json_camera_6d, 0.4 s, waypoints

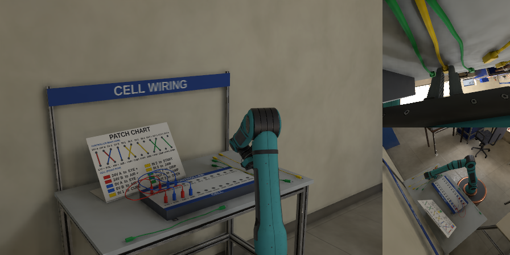R 366 248 1802, 52 75 -41, 75 -17 64, 11. Camera 694, -2 -97 -24
{"arm": {"position": [0.366, 0.248, 1.802], "rotation": [-0.408, 0.638, 0.653, 0.752, -0.171, 0.637], "gripper": 0.011}}

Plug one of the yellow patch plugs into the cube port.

{"arm": {"position": [0.371, 0.110, 1.759], "rotation": [-0.485, 0.397, 0.779, 0.801, -0.157, 0.578], "gripper": 0.000}}
